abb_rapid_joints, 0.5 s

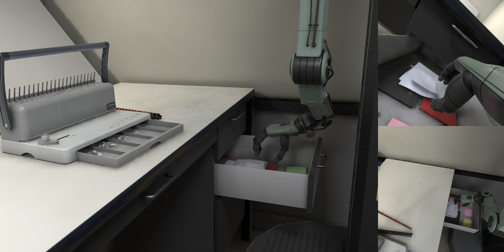R joints 96 -10 69 58 -78 -119, 246 -226 92, 34 -1 -94, 94 0 34, 58, tips 19 18 149, 27 95 150, 5 95 150, -16 95 145. Torso joints 589. Camera -13 1172 619, 37 -89 -27, -92 -38 -3
MoveAbsJ [96.4,-9.6,69.5,58.1,-78.4,-119.2], vmax, fine, tool0;
g_MoveTo 57.8;
Set_thumb [18.9,17.8,148.7];
Set_index [27.5,94.6,149.7];
Set_middle [5.1,94.8,149.8];
Set_ring [-16.4,94.9,145.4];
Set_torso [589.3];

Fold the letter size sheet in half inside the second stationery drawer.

MoveAbsJ [98.7,-9.4,69.3,59.2,-81.4,-120.5], vmax, fine, tool0;
g_MoveTo 58.0;
Set_thumb [19.0,17.5,148.7];
Set_index [27.4,94.8,149.7];
Set_middle [5.2,94.8,149.8];
Set_ring [-16.3,95.1,145.4];
